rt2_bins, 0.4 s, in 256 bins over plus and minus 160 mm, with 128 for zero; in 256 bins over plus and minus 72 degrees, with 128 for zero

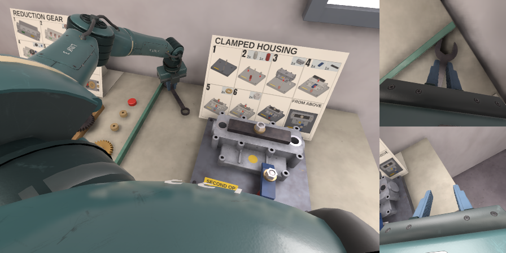R 452 -296 1052, 70 7 -71, 9 -100 0, 47. L 549 511 877, 10 22 -97, 89 -46 -1, 16. Base. Head 38 52. Camera 89 47 1418, 48 38 -79, 62 -79 0

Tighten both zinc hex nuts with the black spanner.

0 128 128 128 128 128 128 147 113 92 168 128 129 110 254 128 128 128 128 128
